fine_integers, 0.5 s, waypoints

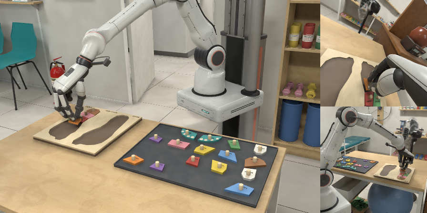R 740 -45 60, 0 1 -100, 100 1 0, 1, tips 21 54 177, 34 75 178, 9 77 179, -14 58 88, -30 57 80. Camera 1140 1082 588, -53 -74 -40, -80 60 -4
74019,-4473,6020,-22042,-22310,-91,53,2111,5392,17722,3383,7451,17846,893,7698,17860,-1364,5803,8823,-3020,5678,7978

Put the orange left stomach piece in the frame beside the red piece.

74064,-4500,5362,-22236,-22332,-133,30,2109,5864,17601,3312,7194,17761,880,7401,17736,-1373,5819,8810,-2983,5683,7974
